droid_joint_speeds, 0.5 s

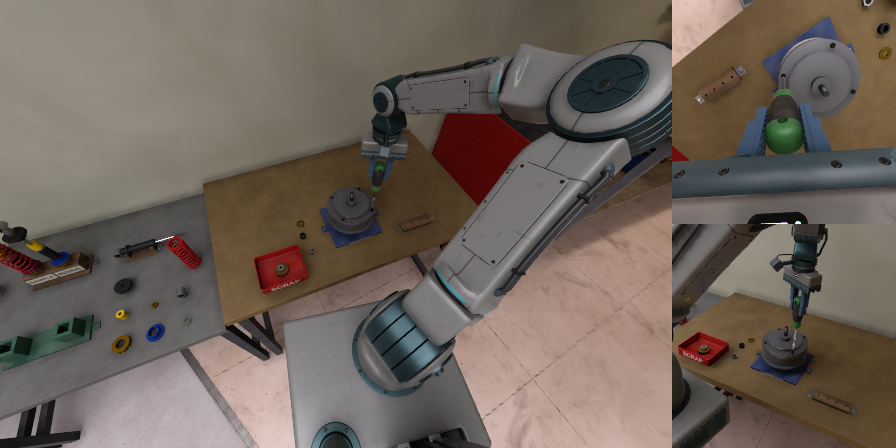R joints 67 39 74 113 -43 62 43, 488 -97 269, -1 1 -100, 31 95 1, 31. Torso joints 596. Base. Head -12 55. Camera -7 135 796, 55 -12 -82, -22 -98 0

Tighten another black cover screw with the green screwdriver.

[0.06, 0.20, 0.28, -0.11, -0.18, 0.29, -0.91, 0.80, 0.003, 0.000, 0.000, 0.000, 0.00, 0.00]
